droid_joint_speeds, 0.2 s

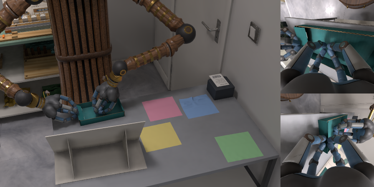R joints 84 59 -120 110 106 -52 -34, 476 -141 46, -2 83 -55, 69 41 59, 13, tips 0 -19 179, 12 1 175, -1 14 176, -21 -1 179. L joints 49 64 -118 120 58 -54 36, 473 -13 23, 2 -47 -88, -73 60 -33, 10, tips 0 13 177, 16 0 179, 0 -16 179, -14 1 178. Torso joints 350. Base. Camera 1927 -186 1296, -75 21 -62, 28 96 -1

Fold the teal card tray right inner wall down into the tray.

[0.00, 0.00, 0.00, 0.00, 0.00, 0.00, 0.00, 1.00, 0.000, 0.000, 0.000, 0.018, -0.001, 0.009, 0.005, 0.011, 0.008, 0.000, 0.000, 0.000, 0.00, 0.00, 0.00, 0.00, 0.00, 0.00, 0.00, 0.79, 0.000, 0.000, 0.000, 0.000, 0.000, 0.000, 0.000, 0.000, 0.000, -0.005, 0.000, 0.000, 0.000, 0.000, 0.000, 0.00]
